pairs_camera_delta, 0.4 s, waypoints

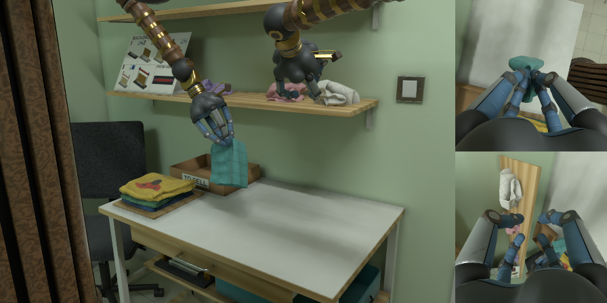R 225 -192 1133, 36 38 85, -80 59 8, 49, tips 0 -34 179, 35 0 179, 0 34 179, -35 0 179. L -5 -39 1327, 52 86 -2, 22 -15 -96, 3, tips 0 9 181, 12 -3 182, 2 -13 181, -11 1 181. Base. Camera 617, -4 -96 -28

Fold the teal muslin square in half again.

R: position x=+0 y=+0 z=+0 grip=+1 thumb thumb_x=+0 thumb_y=+1 thumb_z=+0 index index_x=+0 index_y=+0 index_z=+0 middle middle_x=+0 middle_y=+0 middle_z=+0 ring ring_x=+0 ring_y=+0 ring_z=+0 | L: position x=+2 y=-8 z=-3 rotation rx=-0.6 ry=-12.7 rz=-1.9 grip=-3 thumb thumb_x=+0 thumb_y=-29 thumb_z=-19 index index_x=-41 index_y=+3 index_z=-30 middle middle_x=-2 middle_y=+37 middle_z=-27 ring ring_x=+38 ring_y=-1 ring_z=-28 | base forward=+0 left=+0 turn_left=+0.0
